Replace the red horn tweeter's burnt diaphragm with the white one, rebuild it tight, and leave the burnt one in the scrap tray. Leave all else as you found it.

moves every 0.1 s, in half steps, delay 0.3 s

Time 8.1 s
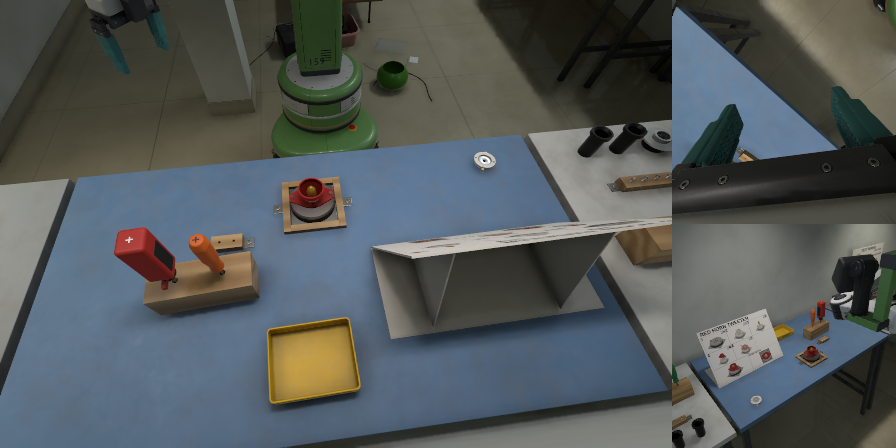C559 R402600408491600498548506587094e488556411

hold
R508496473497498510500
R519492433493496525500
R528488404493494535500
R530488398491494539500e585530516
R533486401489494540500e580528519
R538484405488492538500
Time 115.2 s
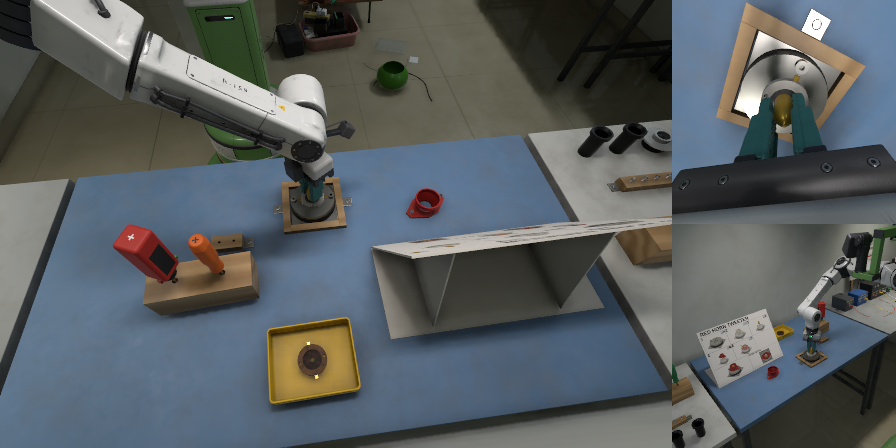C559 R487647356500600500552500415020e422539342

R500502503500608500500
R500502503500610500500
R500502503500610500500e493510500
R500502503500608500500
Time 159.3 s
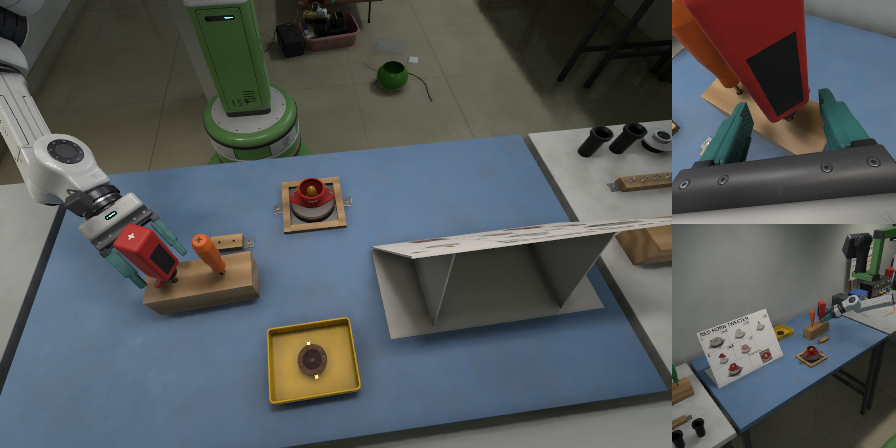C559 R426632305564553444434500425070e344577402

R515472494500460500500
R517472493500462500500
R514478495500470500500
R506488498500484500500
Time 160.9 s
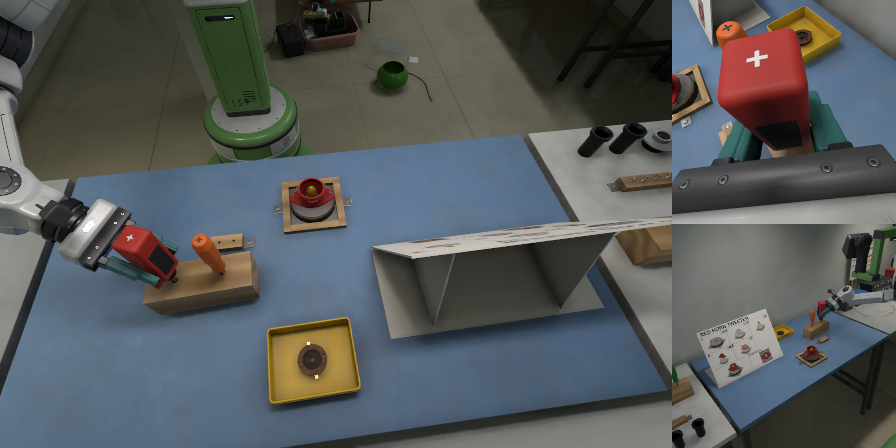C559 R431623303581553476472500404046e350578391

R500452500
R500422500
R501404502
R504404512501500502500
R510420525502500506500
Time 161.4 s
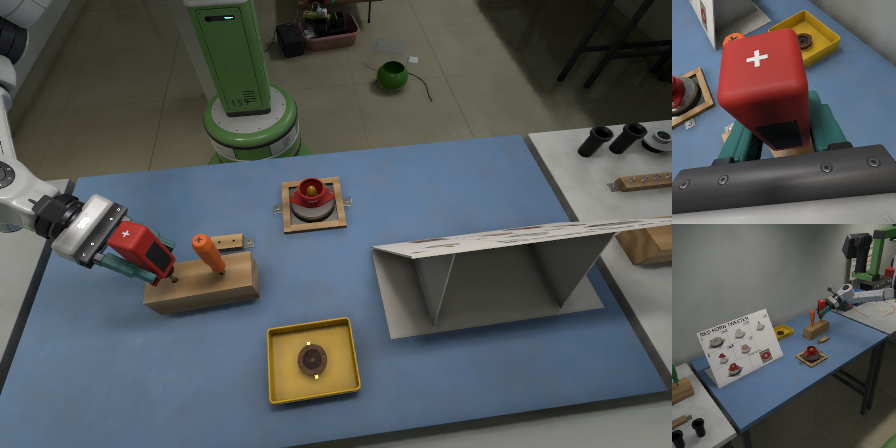C559 R431617303581553476472500404046e348573391

R521452551504500517500
R533482575510502527500
R542500588511502534500e486364473
R550506587511500536500e512352448
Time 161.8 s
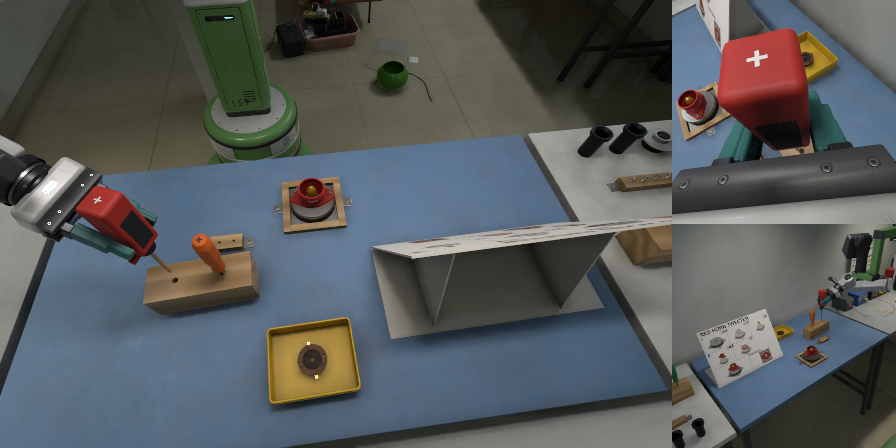C559 R433599306579556476471500404046e342558390

R557508577511500534500e545354429
R562508564510500532500e571364418
R566504551507502524500
R570500544504504512500
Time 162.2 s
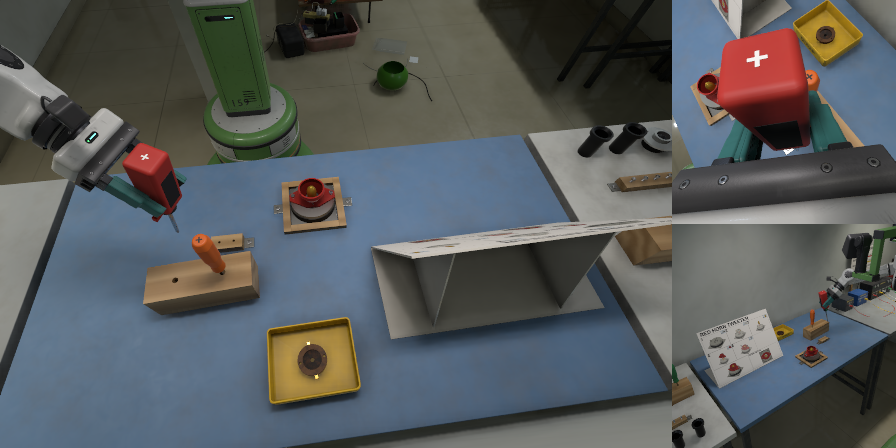C559 R443600324562576481471500404046e344529380

R581498545498506494500
R593494549493506480500e547498459
R587492546492504479500e522542469
R571492535493504480500e507564478
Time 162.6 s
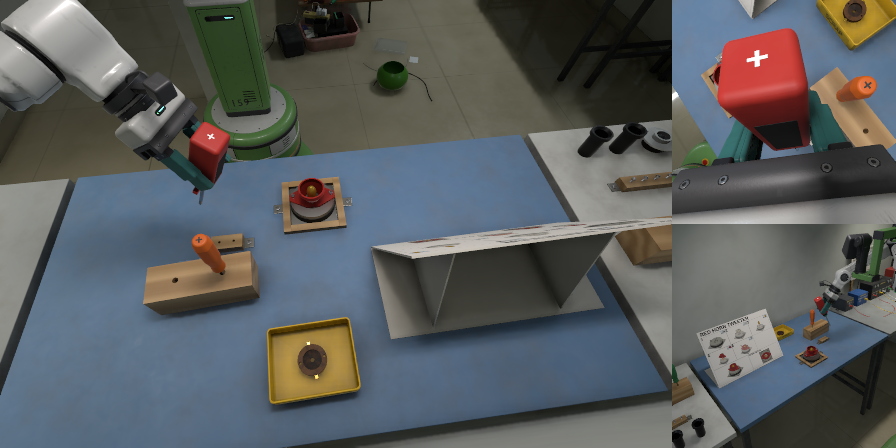C559 R455601333551584483469500405046e357512369

R564494531496504483500e504574482
R564494531494504485500e506592484
R575492537492504479500
R589490542490506473500e522644489
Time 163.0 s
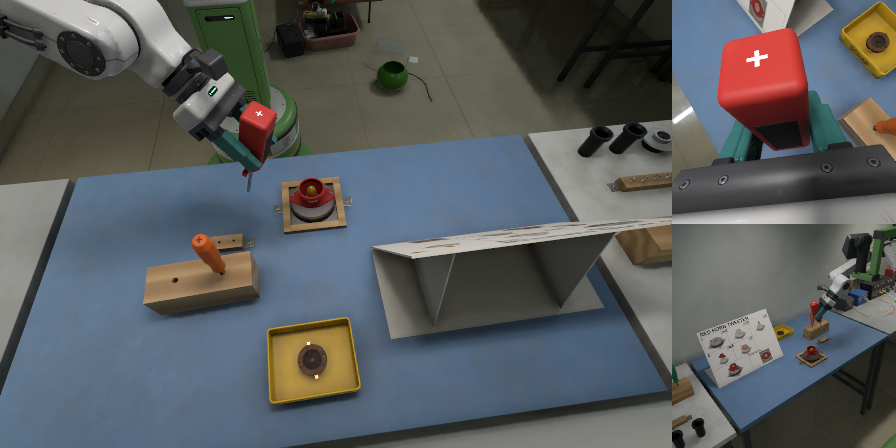C559 R473600342561576477466499406046e364517362

R589492542489506471500e535650497
R577498536489506474500e536640509
R553514526493504483500e531606512
R530532518497502492500e523568511
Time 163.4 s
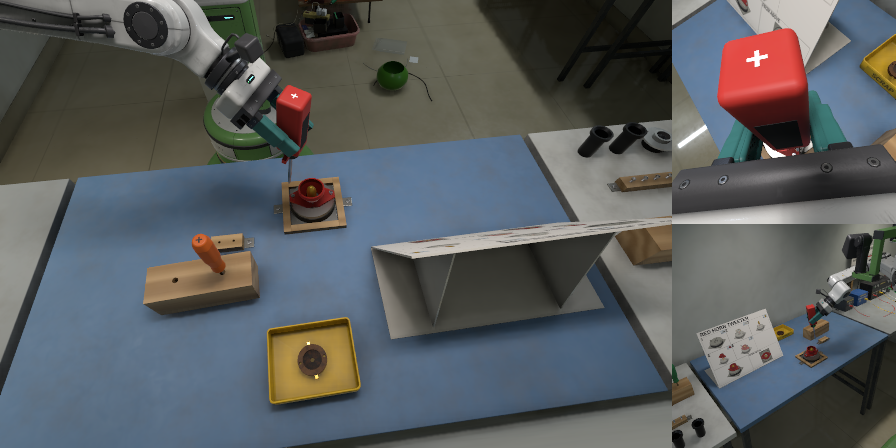C559 R491599351573562471463500407046e369549358

R511546509e511544512
R502546503e500532514
R498530501e500518510
hold
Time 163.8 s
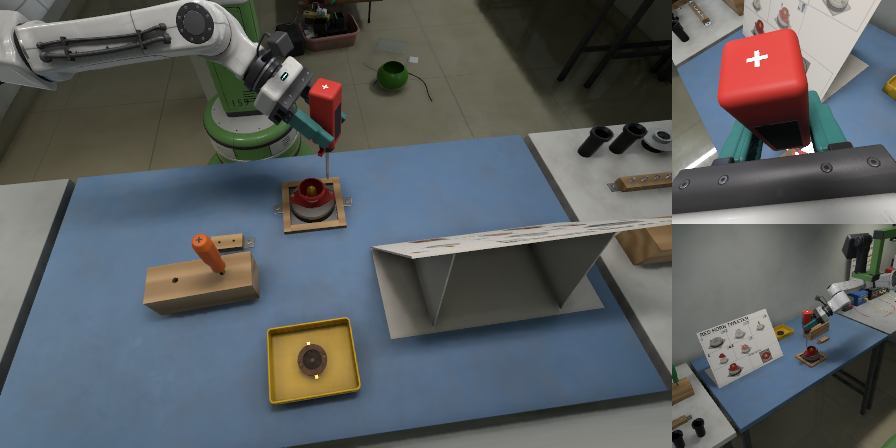C559 R501604356578553466460500408046e374566361

hold
hold
R498510501
R498520501502500499500
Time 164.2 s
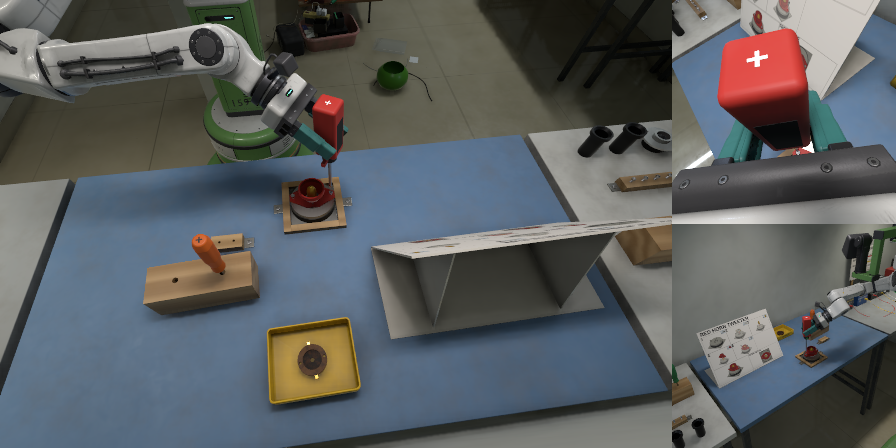C559 R501609356578553466460500408046e373569362

R497522500
R500516500e496522515
R500514500e497526517
R498512501e497524517
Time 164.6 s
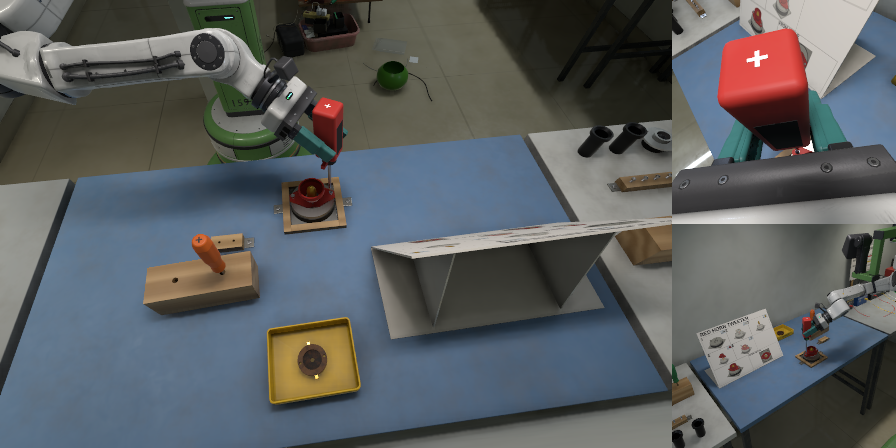C559 R501612356578553467460501408046e373571363

R498514501
R499514498
hold
hold
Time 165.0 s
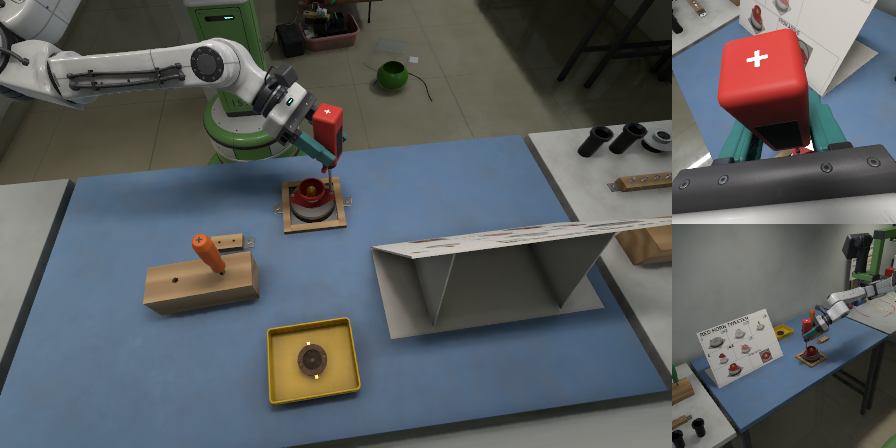C559 R501613356579552467461501408046e372575366

R499516498
hold
hold
R502516499
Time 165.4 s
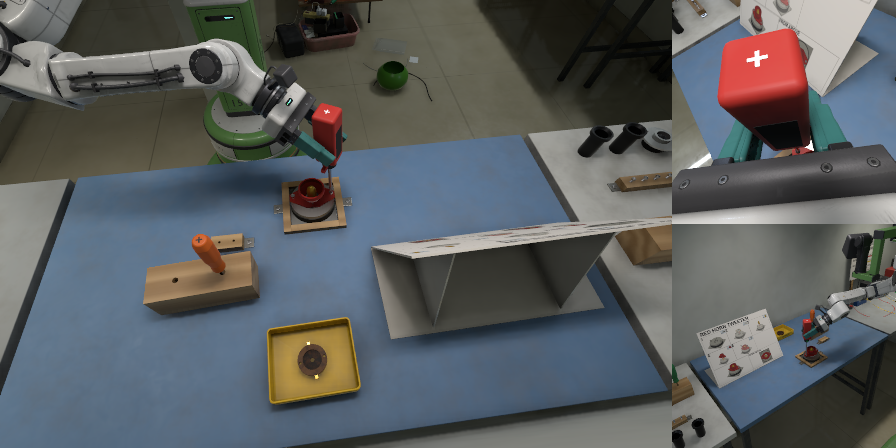C559 R501613356579552467461501408046e372575366

hold
hold
R499516498
hold
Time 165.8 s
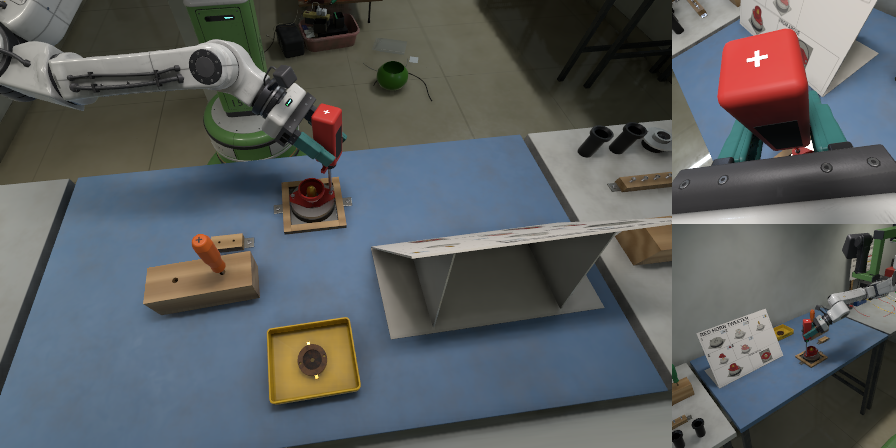C559 R501614356579552467461501408046e372575366

hold
R502516499
hold
hold
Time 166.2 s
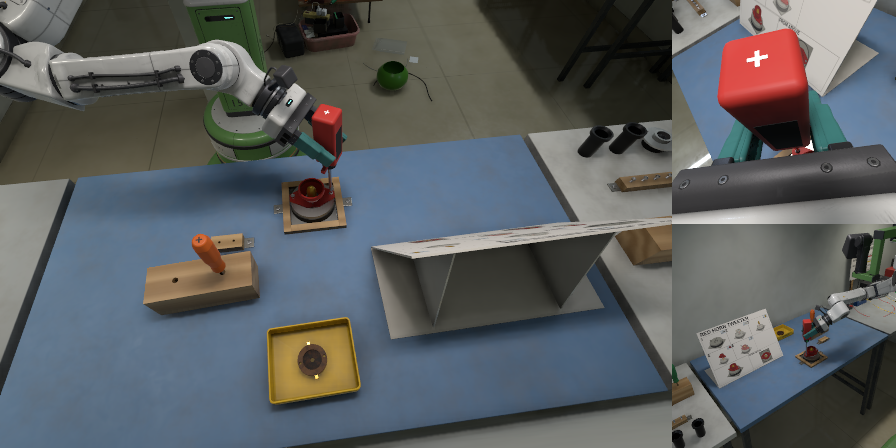C559 R501614356579552467461501408046e372575367

R499516498
hold
hold
hold
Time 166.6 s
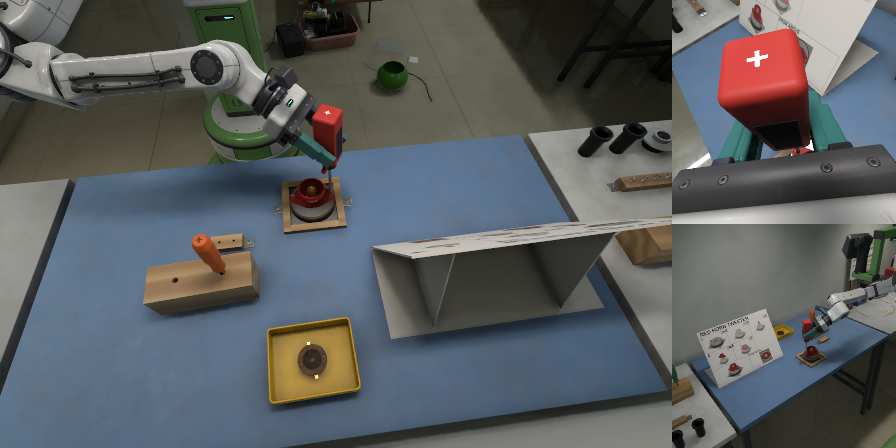C559 R501614356579552467461501408046e372575366

hold
hold
hold
hold
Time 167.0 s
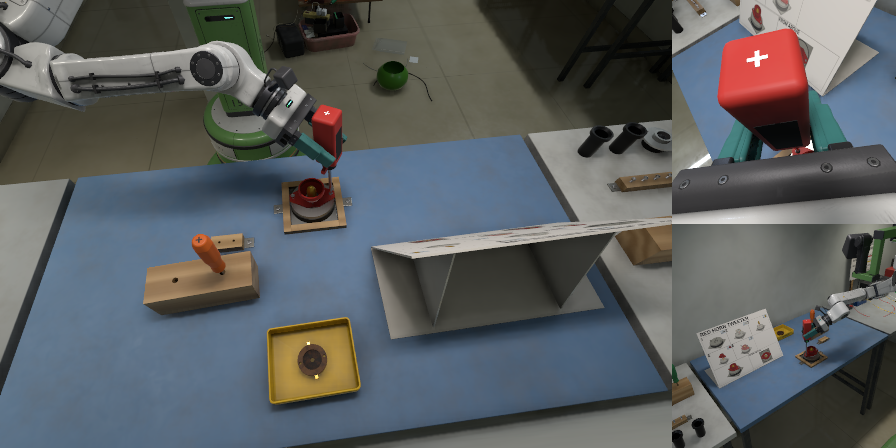C559 R501614356579552467461501408046e372575367

hold
hold
hold
hold
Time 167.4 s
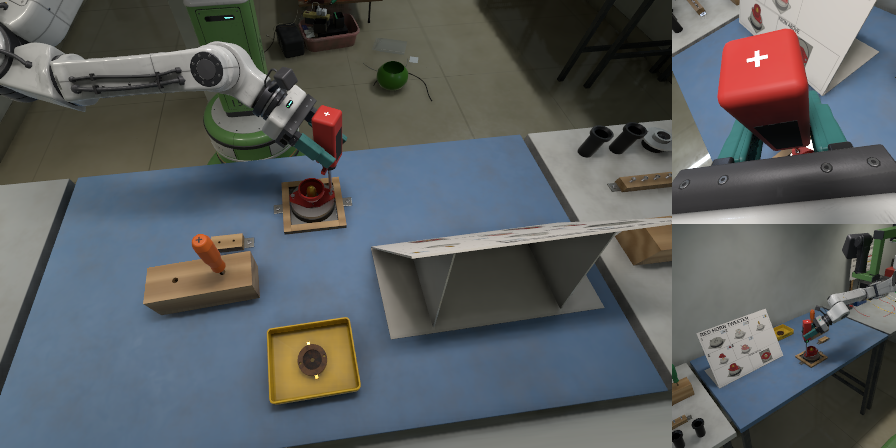C559 R501615356579552467461501408046e372575367

hold
hold
hold
hold
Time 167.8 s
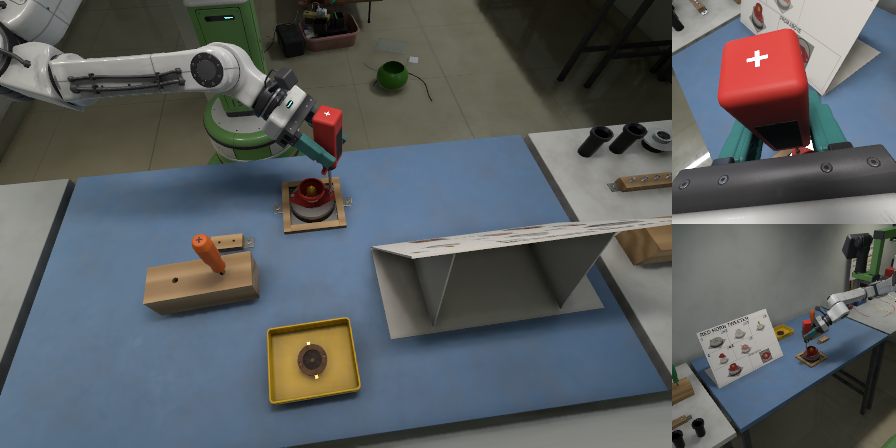C559 R501615356579552468462501408046e372575366

hold
hold
hold
R499506498501502502500
R499502498501498502500
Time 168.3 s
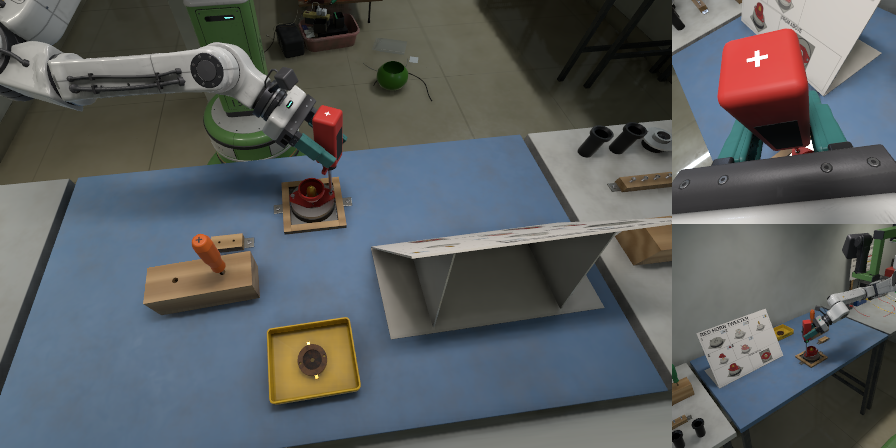C559 R501615356579552468462501407046e372574366

R500500500501496502500
R500498500501494502500
R500496500
R498488501
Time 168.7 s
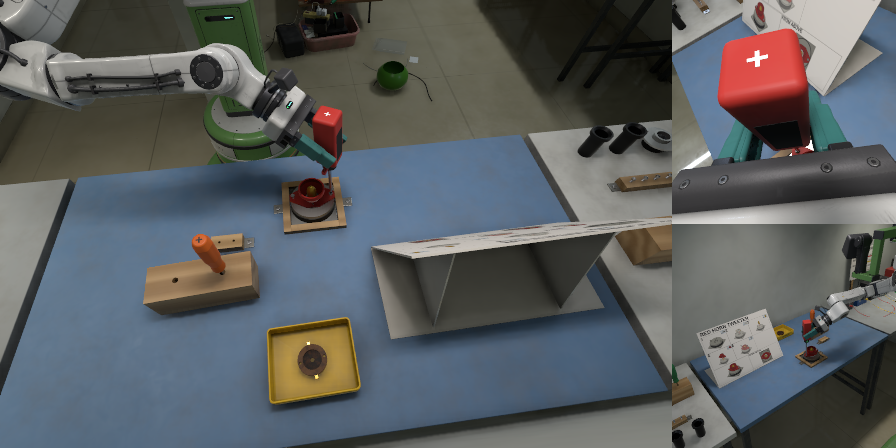C559 R501615356580552469463501407046e372573365

R498464501498502501500
R497440500500506500500
R484436499500508500500e490476497
R468446496500508500500e472470505
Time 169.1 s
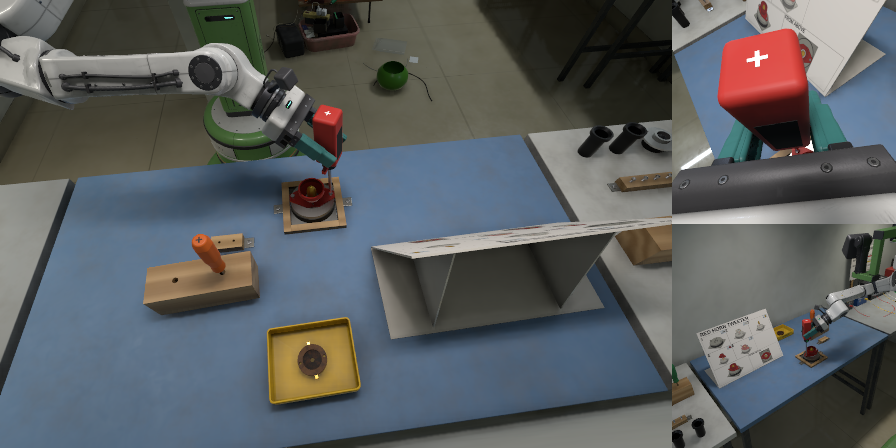C559 R501612356580553471465501406046e372570363

R441466493e443458523
R423488491e423450540
R421504492e425450546
R434516493e441460542
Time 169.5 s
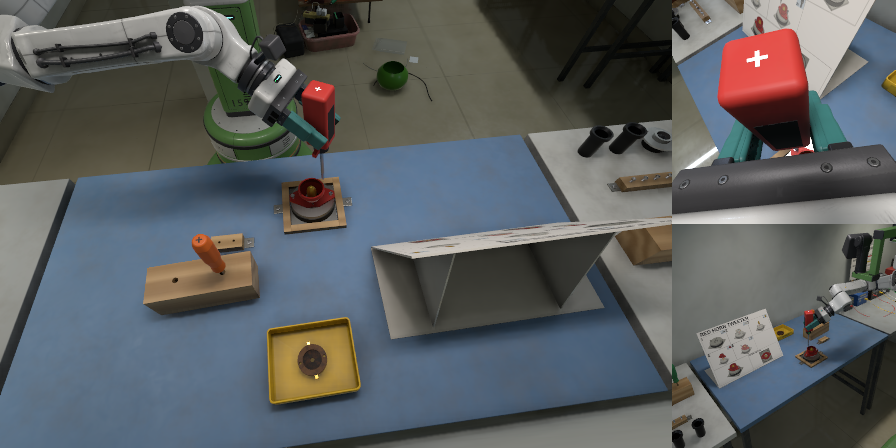C559 R494601355578553467460501408046e366563365

R459534494e468490530
R482546498e486524525
R496534501
R498512501
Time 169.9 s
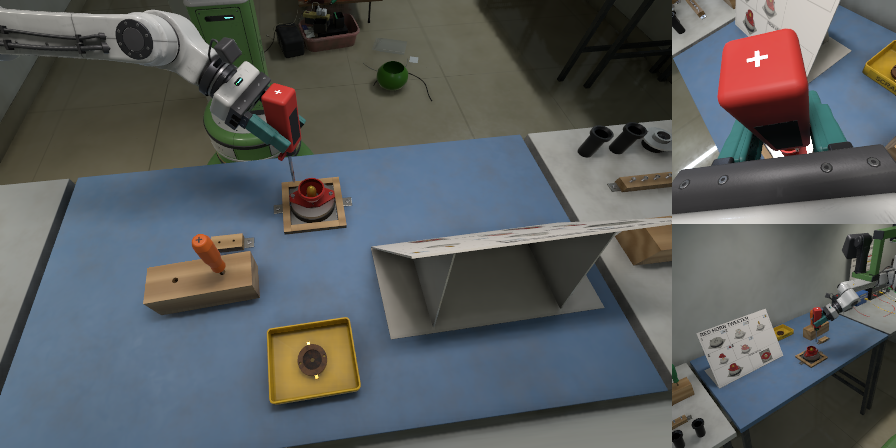C559 R481604353578553467460501408046e353556373

hold
hold
R500510500
R503522500499500498500e500534517
R503524500e499542523
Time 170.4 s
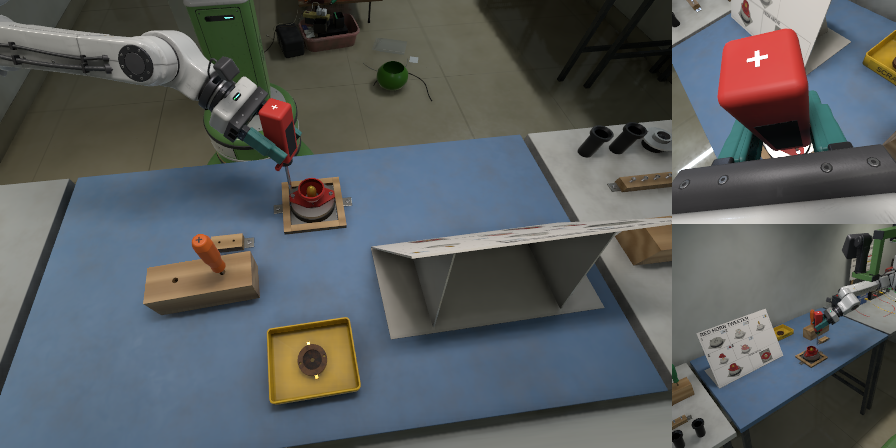C559 R480609353578553467460501408046e353560375

R501518502500500497500e498530518
R498514501e498514511
R500514500
hold
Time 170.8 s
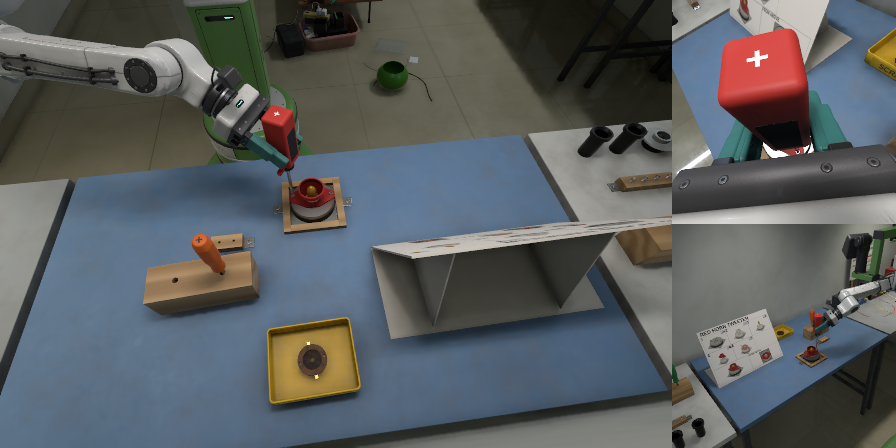C559 R480613353578552467460501408046e353566378

R502516499
hold
hold
hold
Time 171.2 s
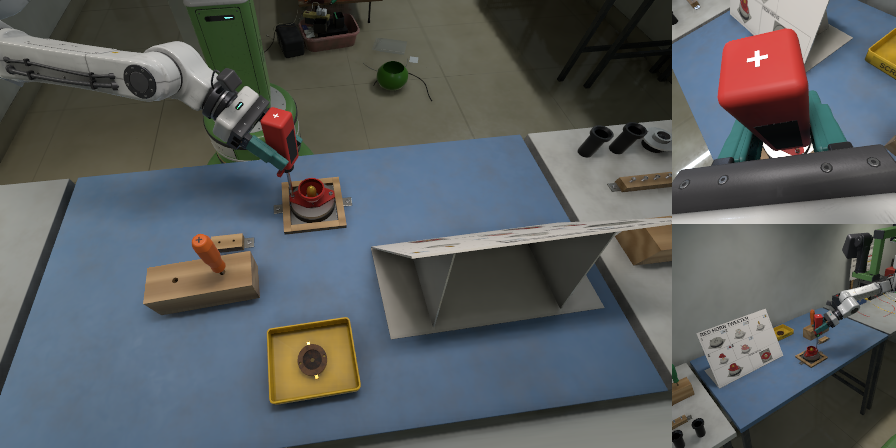C559 R480613354579552467461501408046e352566379

R502516499
hold
R502518499
hold
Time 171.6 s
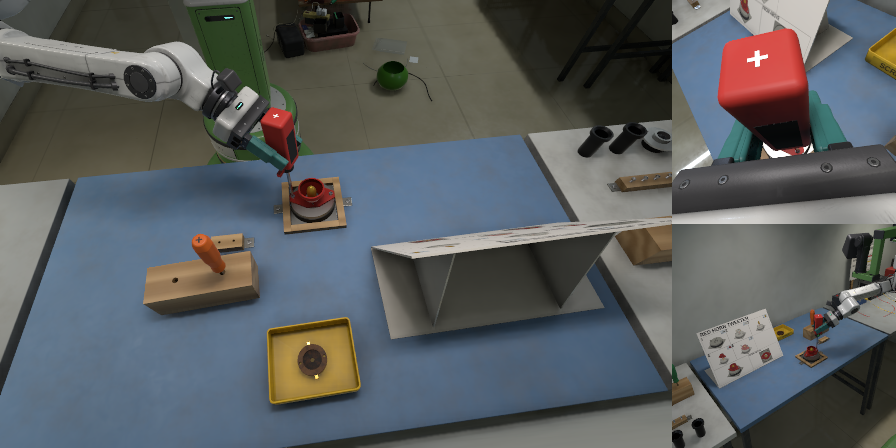C559 R480614354579552467461501408046e352566379

hold
hold
R503518498
hold
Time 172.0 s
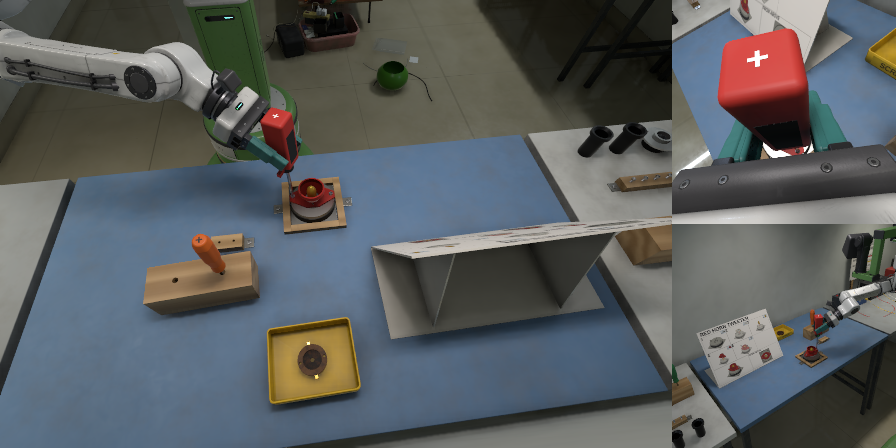C559 R480614354579552467461501408046e352566379

hold
hold
hold
hold
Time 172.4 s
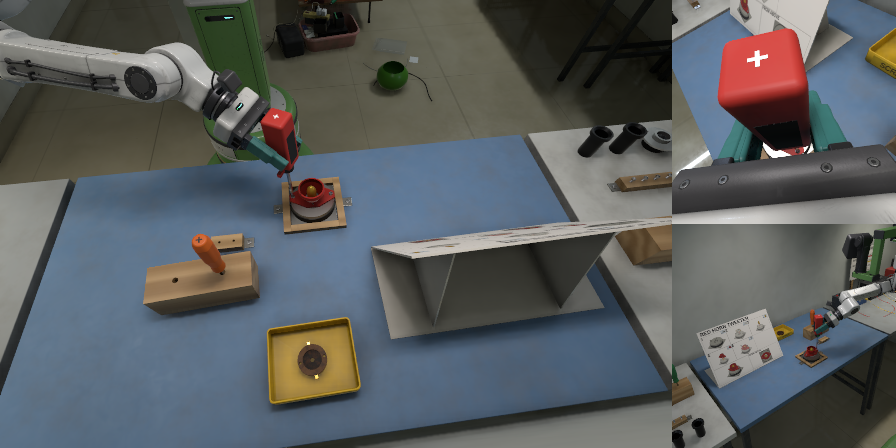C559 R480614354579552467461501408046e352566379

hold
hold
hold
hold
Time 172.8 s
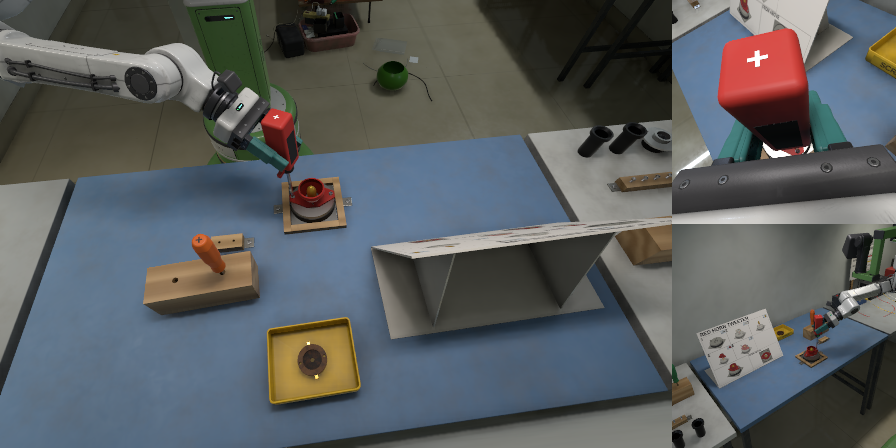C559 R480614354579552467461501408046e352567379

hold
hold
hold
hold
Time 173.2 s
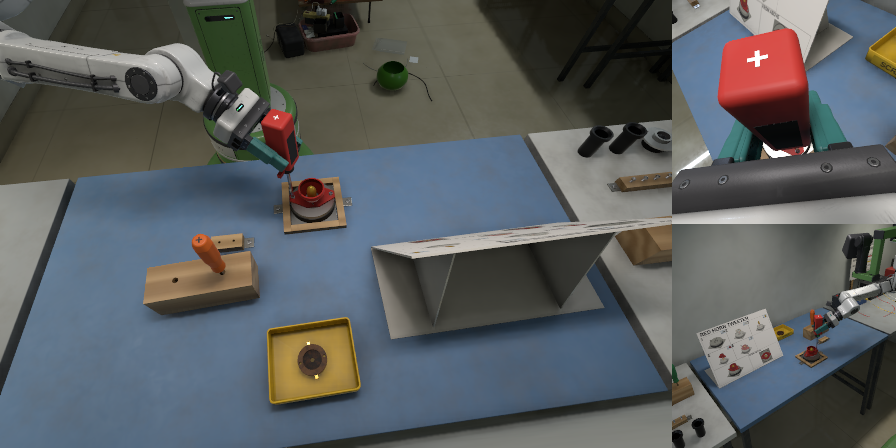C559 R480614354579552467461501408046e353567379

hold
hold
hold
hold
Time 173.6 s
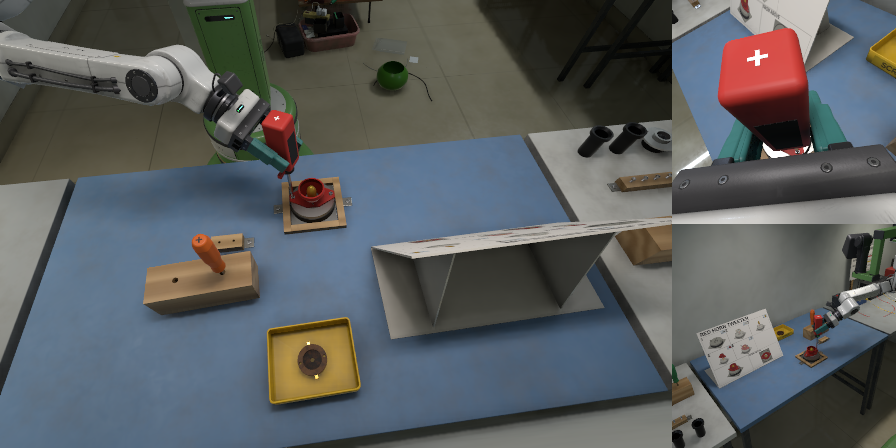C559 R480615354579552467461501408046e353566379

hold
hold
hold
hold
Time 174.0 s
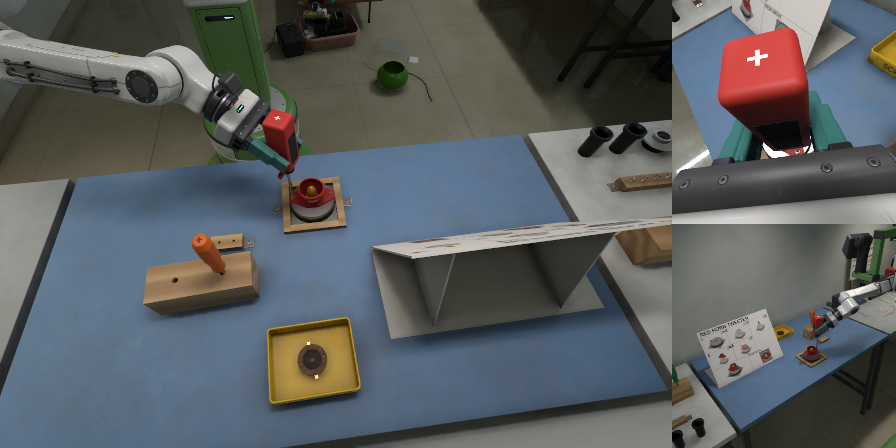C559 R480615354579552468463501407046e353565378

hold
hold
R500506500503502500500
R502502499503498500500
R500500500503496500500
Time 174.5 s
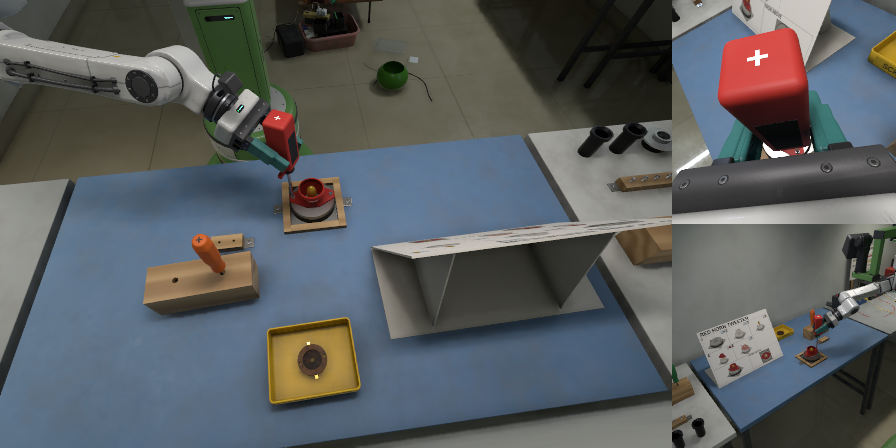C559 R480615354579552468462501407046e353566378

R501498502502494499500
R501496502500496500500
R501492502
R501482502500504500500
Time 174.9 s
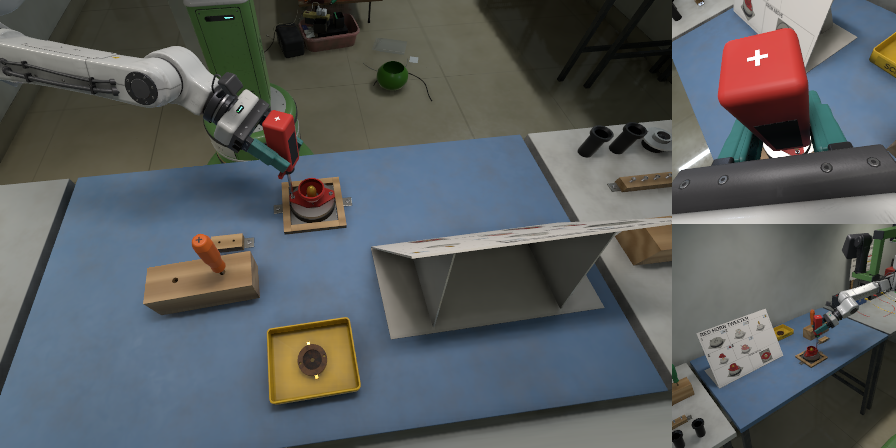C559 R480615353580552470464501407046e353562376

R498470501500506500500
R497446502500492500500
R496424505501474502500e505358448
R485416510501476509500e510324451
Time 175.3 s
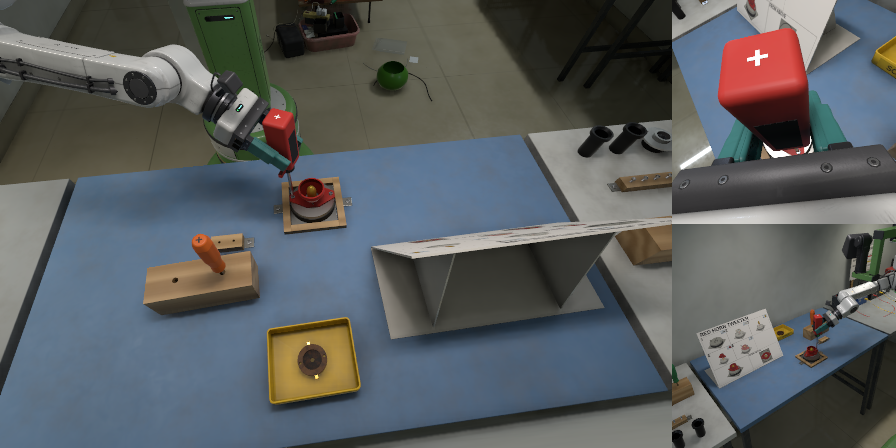C559 R481612354580552470464501407046e353562377

R469420515503488515500e511324477
R453438514505498524500
R446458507505502528500
R451478500505498524500e529364514
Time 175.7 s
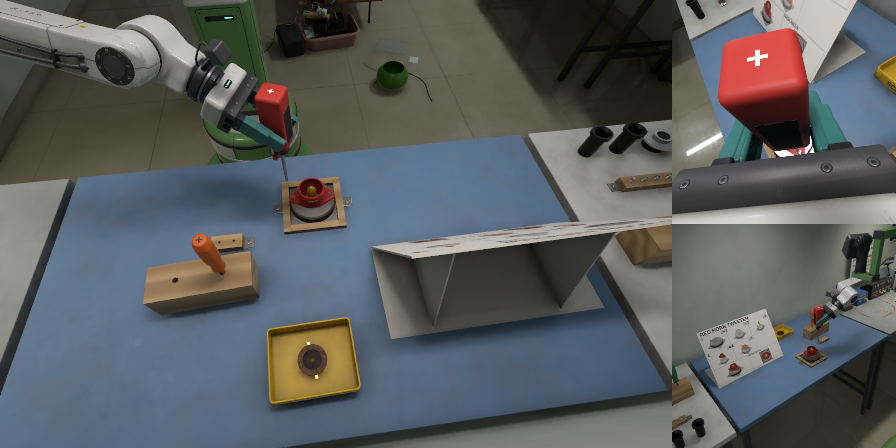C559 R478597355580556480476501403046e354530369

R462488498503494515500e530396515
R468494493501494509500
R471494486499496506500e498468521
R471494484499496506500
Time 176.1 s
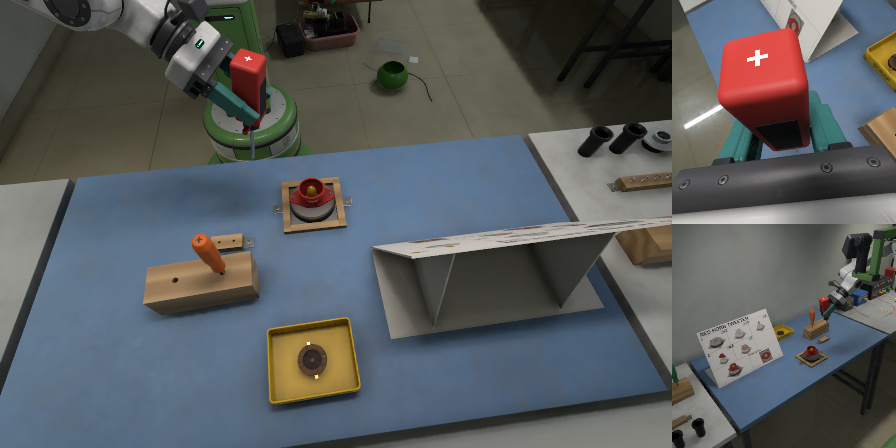C559 R468590357570570484477500403046e358502371

R471496486500494507500
R467496489501494509500
R447498477503490515500
R421500461503484522500
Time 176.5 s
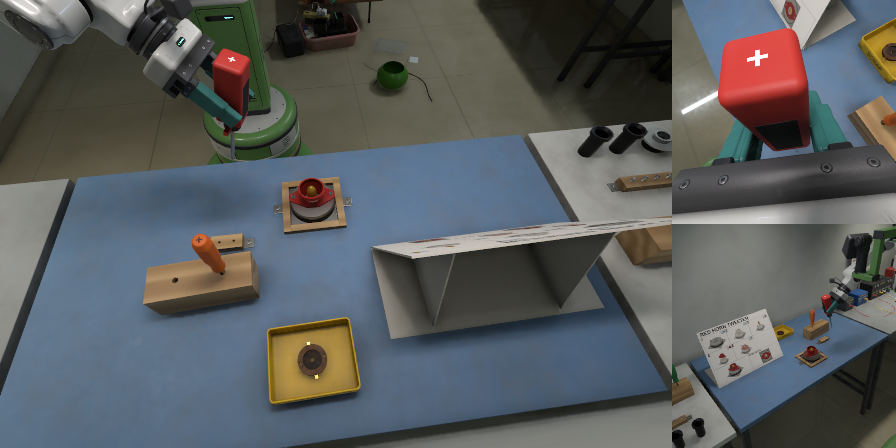C559 R462589354566574486480499402046e353503377

R413504446503480522500
R422508438503480518500
R438512426502486499500
R453514416502492479500
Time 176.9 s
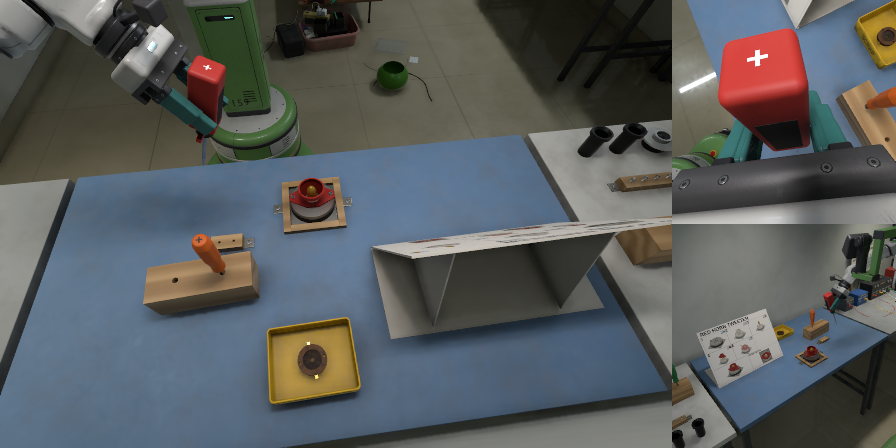C559 R451589349559580492488499401046e346509382

R466520407501496467500
R474522401501498463500
R479524397501498463500
R482524398499498464500
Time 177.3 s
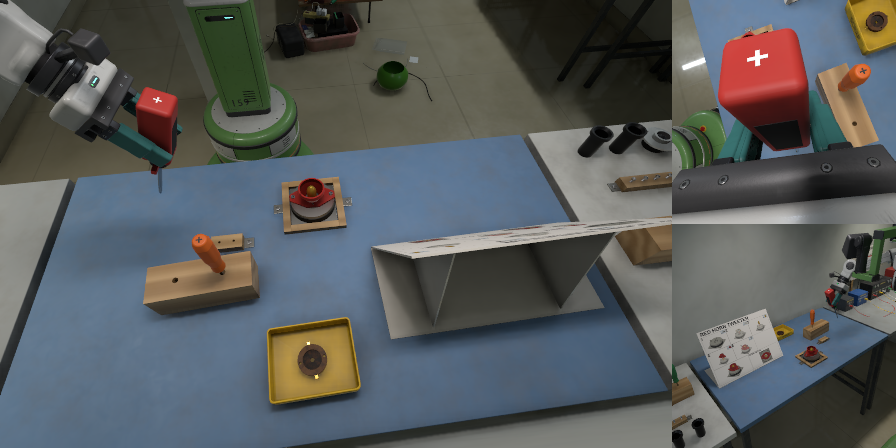C559 R437591332562578500499501400046e340532386

R488530413498498470500
R491536435499498478500
R496528463499500488500
R500512486499500496500
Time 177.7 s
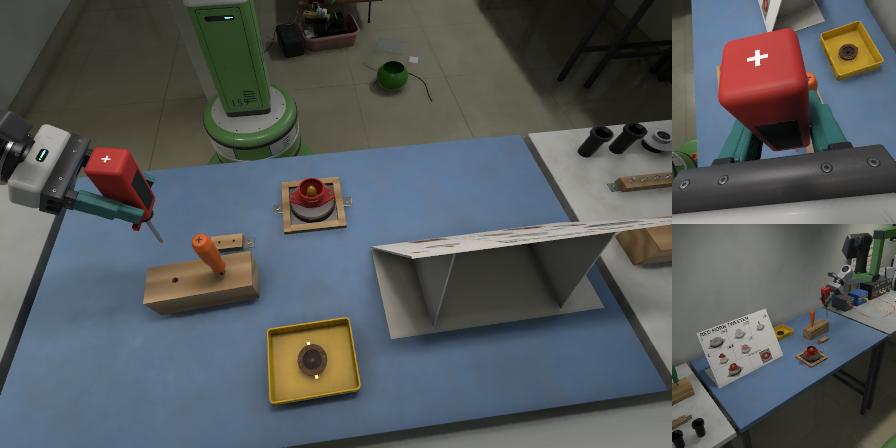C559 R432597311581559502501502400046e346556381

hold
hold
hold
hold
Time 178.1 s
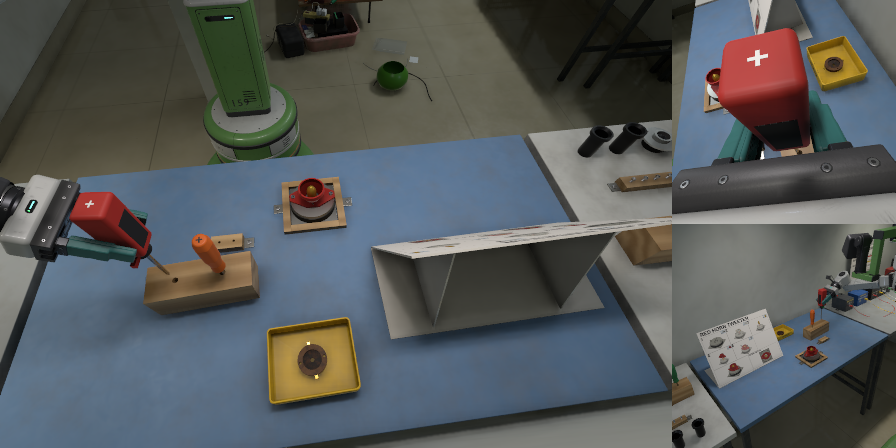C559 R431602304585552503502501400046e350561379

R500504500
R502512499
R503518500e503506500
R501520502e503506500
R500520500e504508499
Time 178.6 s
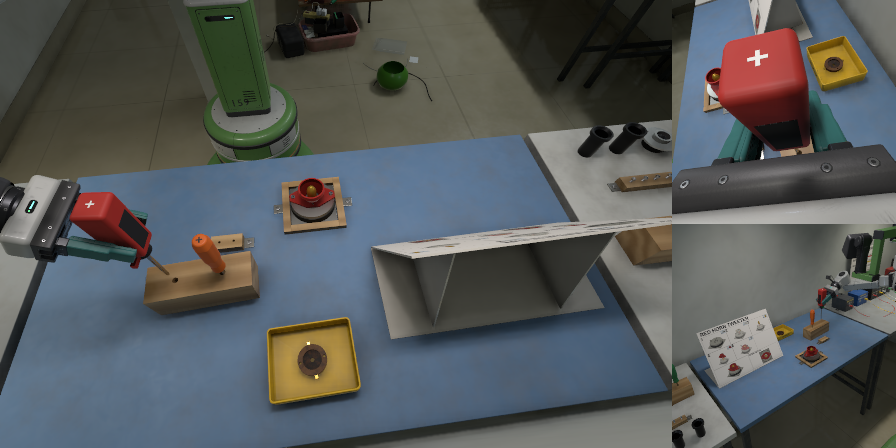C559 R431603304585552503502501400046e351562379

R500522500e506512501
R500524500e506514501
R500528500e507516500
R500534500e508520501
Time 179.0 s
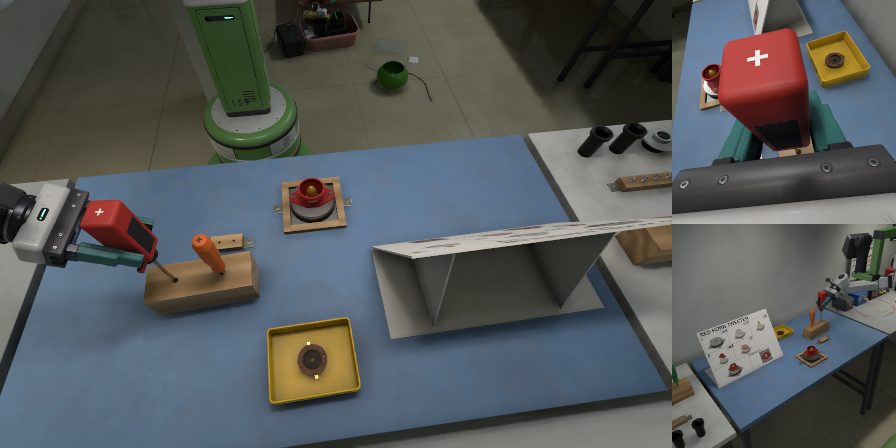C559 R432607304585552503502501400046e351563379

R501550502e511526502
R501546502e513524501
R498538501e513520501
R498530501e510516500
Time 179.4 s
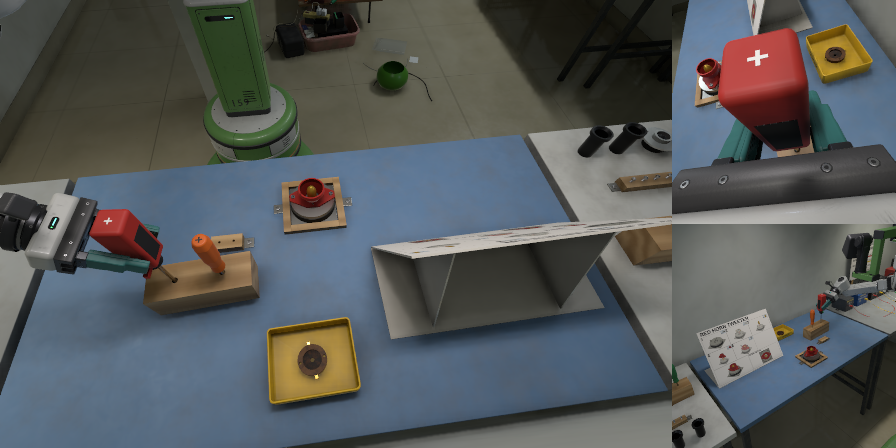C559 R431613304585552503502501400046e353566379

R500520500e506510501
R500510500500500500500e503504498
hold
hold
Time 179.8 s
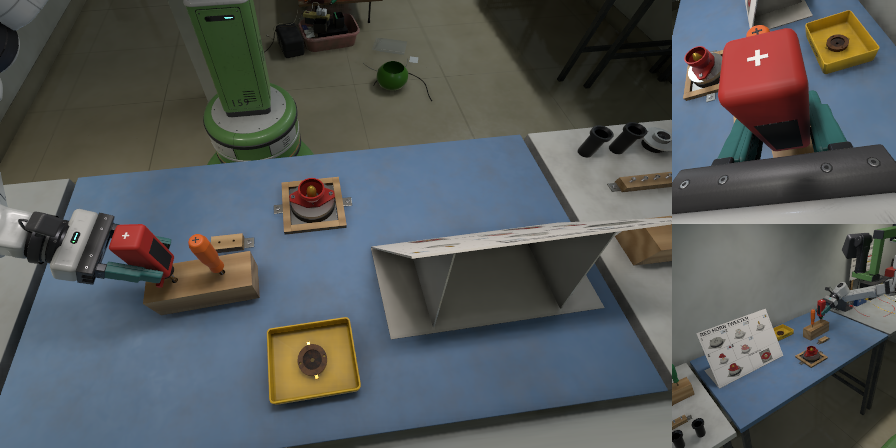C559 R432622304585552502502501400046e356572379

hold
R500498500500500500534
hold
hold
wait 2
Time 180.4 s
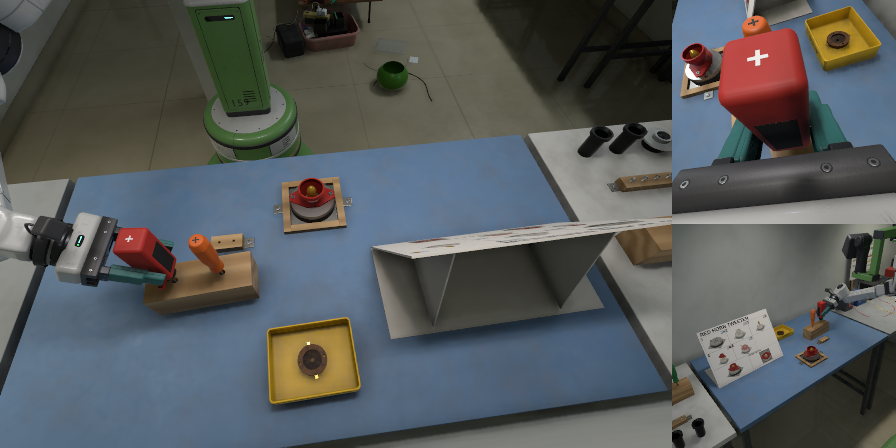C559 R432623304585552503502501400046e356572379

hold
hold
hold
R486500500
